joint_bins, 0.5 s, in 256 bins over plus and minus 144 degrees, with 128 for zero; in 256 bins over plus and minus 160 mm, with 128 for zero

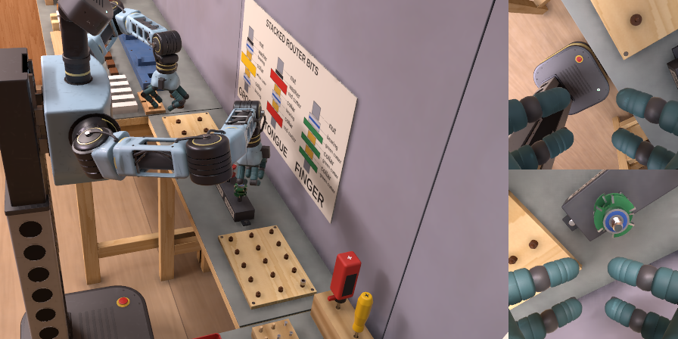R joints 109 42 -108 106 92 -81 6, 486 -164 121, 14 -8 -99, 54 84 1, 19, tips 19 -17 109, 19 18 109, -19 17 109, -19 -17 109. L joints 114 67 -97 139 -71 94 41, 310 202 175, -2 2 -100, 86 -51 -3, 31, tips 19 23 109, 19 -24 109, -19 -23 109, -19 23 109. Torso joints 652. Base. Camera 6 -1347 1044, 31 76 -57, 94 -32 9

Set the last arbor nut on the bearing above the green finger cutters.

127 141 124 122 128 132 97 43 128 128 128 128 128 128 128 128 128 128 128 128 128 128 128 128 128 128 128 71 128 128 128 128 128 128 128 128 128 128 128 128 127 128 128 128
